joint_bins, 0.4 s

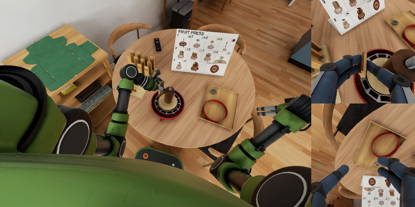R joints 30 7 125 -12 -90 -139, 491 -440 1000, 30 12 -95, -38 93 0, 55, tips 0 -36 145, 12 36 147, -12 35 147. L joints 6 -1 115 56 -103 49, 533 116 940, 60 -37 -71, -59 -81 -8, 5, tips 0 11 144, 12 -8 145, -12 -13 146. Torso joints 635. Base. Camera 91 17 1619, 41 12 -90, 29 -96 0

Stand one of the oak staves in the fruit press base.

128 128 128 128 128 128 111 128 128 128 128 128 128 128 128 128 127 127 127 127 130 127 0 128 128 128 128 128 128 128 128 128 128 128 128 128
